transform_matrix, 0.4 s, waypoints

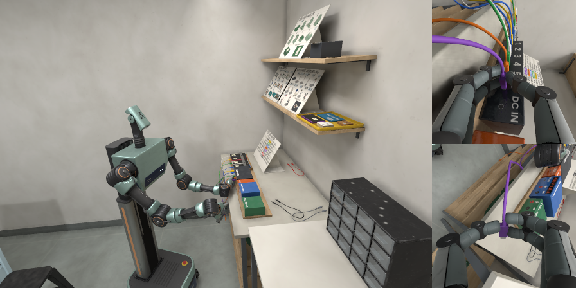R 577 -26 944, 0 71 -70, 19 69 70, 5, tips 0 -13 129, 12 8 130, -12 11 131. L 487 487 866, -1 99 -16, 8 16 98, 1, tips 0 9 145, 12 -7 146, -12 -10 146. Base. Camera 967 -1054 1800, -34 87 -35, 94 33 -8
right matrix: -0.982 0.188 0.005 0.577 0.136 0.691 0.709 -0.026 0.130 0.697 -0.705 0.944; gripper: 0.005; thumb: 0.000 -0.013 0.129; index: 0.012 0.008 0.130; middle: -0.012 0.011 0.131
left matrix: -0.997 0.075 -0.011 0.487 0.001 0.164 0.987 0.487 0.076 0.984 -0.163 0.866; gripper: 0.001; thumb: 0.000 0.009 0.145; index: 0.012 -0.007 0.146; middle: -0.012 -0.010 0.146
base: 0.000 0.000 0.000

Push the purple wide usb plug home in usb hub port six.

right matrix: -0.982 0.189 0.004 0.577 0.136 0.692 0.709 -0.026 0.131 0.697 -0.705 0.944; gripper: 0.000; thumb: 0.000 -0.002 0.123; index: 0.012 0.000 0.126; middle: -0.012 0.001 0.125
left matrix: -0.995 0.083 0.049 0.488 0.061 0.151 0.987 0.489 0.074 0.985 -0.155 0.866; gripper: 0.000; thumb: 0.000 -0.008 0.135; index: 0.012 0.007 0.140; middle: -0.012 0.005 0.139
base: 0.000 -0.001 0.001
